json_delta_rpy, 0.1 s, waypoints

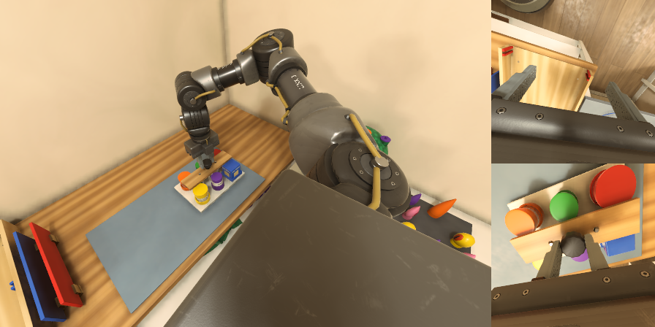R 501 -371 931, 0 0 -100, -18 -98 0, 36. L 334 475 1081, 0 0 -100, 0 100 0, 110. Base. Head -54 48. Camera 97 -64 1458, 39 -55 -74, -81 -58 0

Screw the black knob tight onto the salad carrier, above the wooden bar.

{"right": {"position": {"x": -0.4, "y": 0.0, "z": 0.5}, "rotation": {"roll": 0.0, "pitch": 0.0, "yaw": -28.5}, "grip": 0.25}, "left": {"position": {"x": -0.2, "y": 0.6, "z": -0.5}}, "base": {"forward": -0.1, "left": 0.0, "turn_left": 0.0}, "head": {"pan": 0.8, "tilt": 0.1}}
